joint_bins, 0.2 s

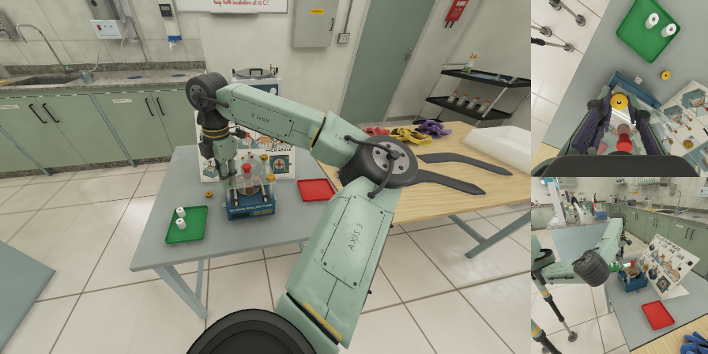R joints 53 108 -70 107 -66 102 116, 658 33 959, 0 0 -100, 83 56 0, 25. Torso joints 572. Base. Camera 240 -15 1310, 75 -13 -65, -18 -98 0

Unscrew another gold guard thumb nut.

127 125 129 128 126 130 38 38 129 128 128 128
